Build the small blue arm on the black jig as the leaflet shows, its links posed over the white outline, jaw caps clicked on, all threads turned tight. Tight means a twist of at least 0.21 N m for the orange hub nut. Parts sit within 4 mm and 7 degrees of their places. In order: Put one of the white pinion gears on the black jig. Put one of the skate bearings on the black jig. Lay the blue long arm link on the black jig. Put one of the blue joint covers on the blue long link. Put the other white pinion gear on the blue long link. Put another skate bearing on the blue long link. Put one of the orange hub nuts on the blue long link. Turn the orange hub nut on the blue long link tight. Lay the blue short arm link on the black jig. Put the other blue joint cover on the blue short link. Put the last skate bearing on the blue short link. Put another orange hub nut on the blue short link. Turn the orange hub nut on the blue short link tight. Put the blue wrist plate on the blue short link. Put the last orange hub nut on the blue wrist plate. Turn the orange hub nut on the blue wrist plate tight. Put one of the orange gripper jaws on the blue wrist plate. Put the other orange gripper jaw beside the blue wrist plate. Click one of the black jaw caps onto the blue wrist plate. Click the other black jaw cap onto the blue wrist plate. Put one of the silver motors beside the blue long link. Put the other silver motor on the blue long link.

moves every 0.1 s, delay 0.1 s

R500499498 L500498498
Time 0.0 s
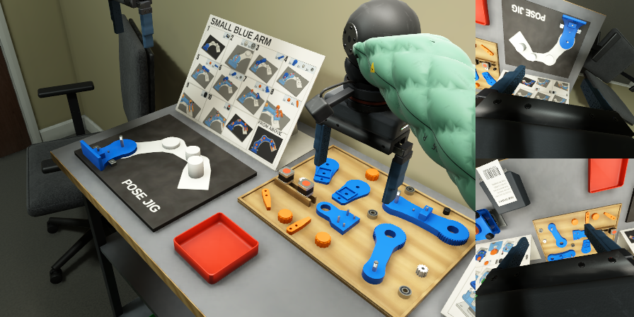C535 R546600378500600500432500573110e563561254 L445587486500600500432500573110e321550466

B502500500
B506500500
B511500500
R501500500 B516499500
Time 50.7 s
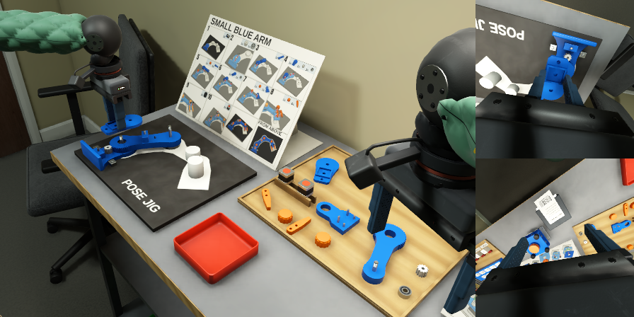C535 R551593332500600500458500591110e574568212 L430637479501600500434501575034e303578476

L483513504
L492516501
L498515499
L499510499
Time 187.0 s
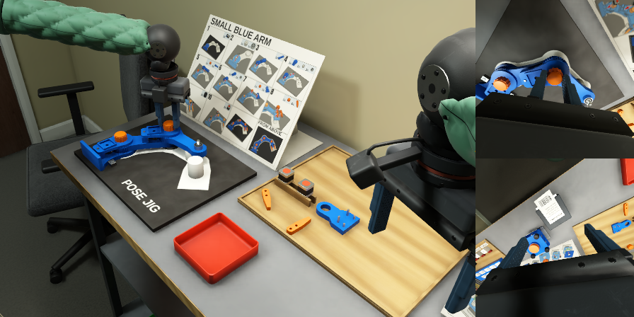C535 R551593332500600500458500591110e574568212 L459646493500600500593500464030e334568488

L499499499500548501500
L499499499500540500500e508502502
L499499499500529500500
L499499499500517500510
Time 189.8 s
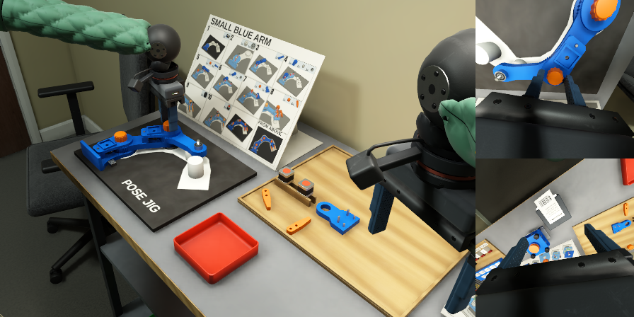C535 R551593332500600500458500591110e574569212 L459646493500600501438500579040e335566487

L499499500500445500500e509498502
L499499500500445500500
L500498499500446499500e506496501
L499498499500446499500
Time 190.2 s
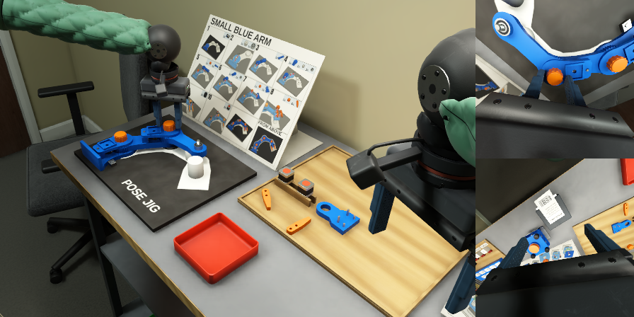C535 R551593332500600500458500591110e574568212 L459647493499600500400499507040e335564487

L499498499500453500500
L499500499500461500500e509499502
L500499500500472500500
L499498499500483500460
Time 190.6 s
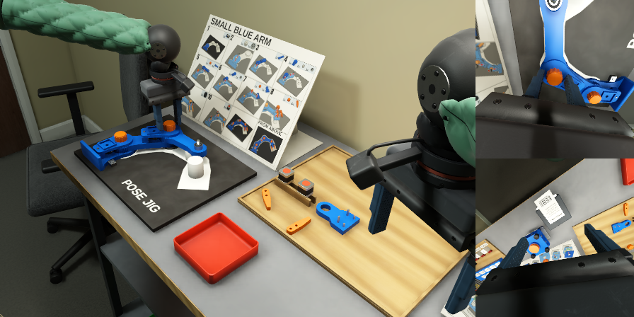C535 R551593332500600500458500591110e574568212 L459647493500600500417500445040e335564487

L499499499500491500500
L499498499501496500500
hold
L499498499500500500500
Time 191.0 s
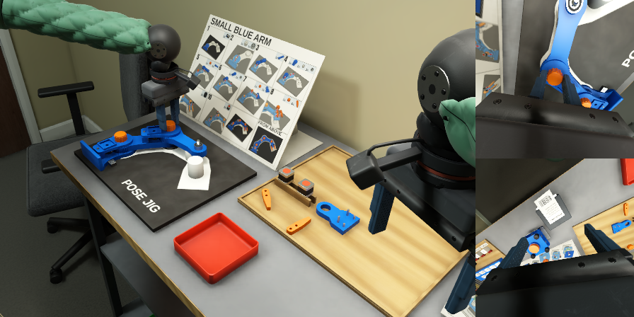C535 R551593332500600500458500591110e574568212 L459647493500600500433500426029e335563487

hold
hold
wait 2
L499498499500513500500
L499498499500527500500e505498501
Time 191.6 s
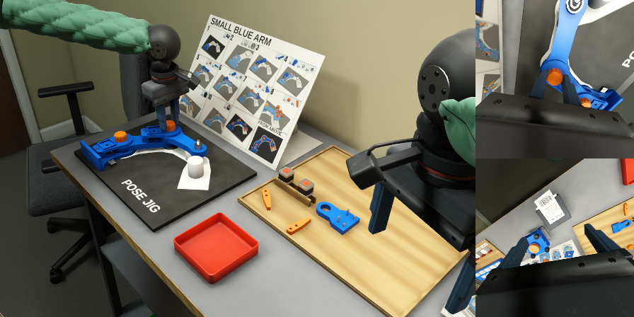C535 R551593332500600500458500591110e574568212 L459647493500600500431500428029e335563487

L499498499500540500500
L499499499500550500500e506502502
L499499499500554500500
L499499499500555500500e507502502
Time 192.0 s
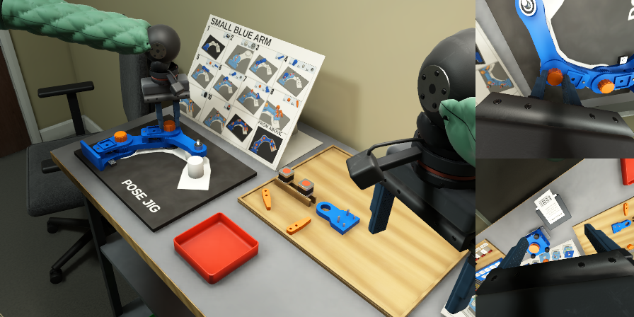C535 R551593332500600500458500591110e574568212 L459647493500600501401500484029e335564487

L499499499500555501500
L499499499500555501500e506501502
L500499499499556500500
L500499499500556500500e507502502
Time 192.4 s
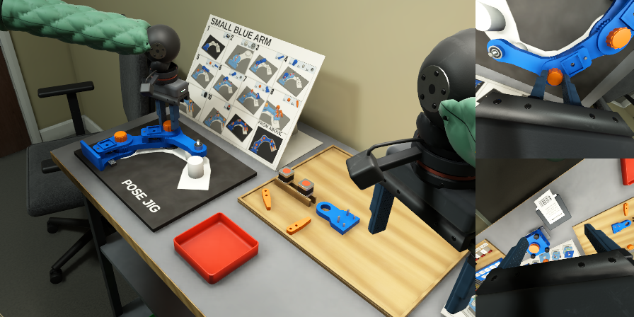C535 R551593332500600500458500591110e574568212 L459647493500600500423500563029e335565487

L500499499500554500500
L500499499500555500500e506502502
L500499499500555500500
L500499499500554500500e506502502
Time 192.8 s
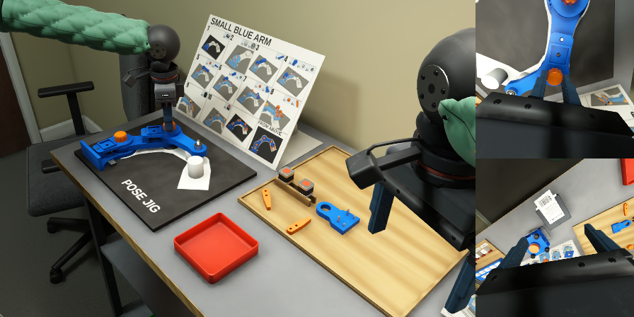C535 R551593332500600500458500591110e574568212 L459647493500600500496500600029e335566487

L500499499500554500500
L500499499500555500500e506501502
L500499499500555500500
L500499499500556500500e507501502
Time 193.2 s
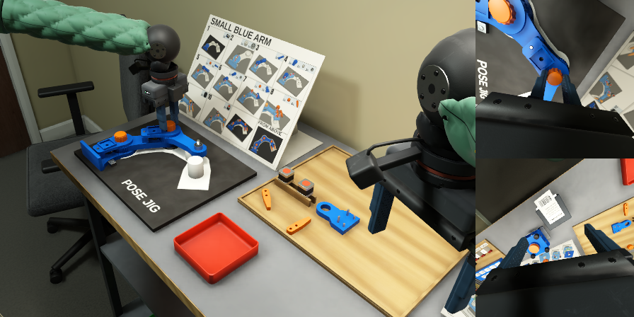C535 R551593332500600500458500591110e574568212 L459647493500600500563500578029e334567487

L500499499500554500500
L500499498500555501500e506501502
L499499498500554501500
L499499498500555500500e506502502
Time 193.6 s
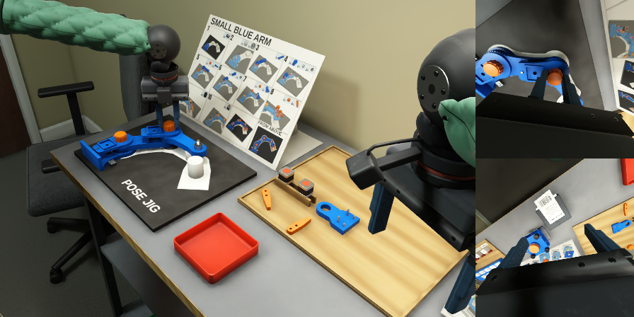C535 R551593332500600500458500591110e574568212 L459647493500600500600500495029e334568488

L499499498500555500500
L499499498500555500500e507501502
L499499498500548500500
L499499499500541501500
